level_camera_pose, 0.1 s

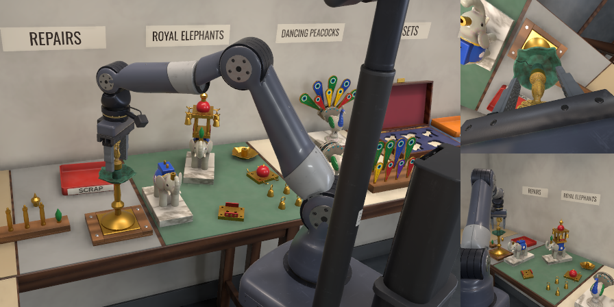R -247 599 1113, -1 100 -1, -27 -1 -96, 64. Base. Camera 807, 4 45 89, 100 -8 0
R438650528499600499473499404064 B500500500

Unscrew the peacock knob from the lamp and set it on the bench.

R438650528500600500438499421024
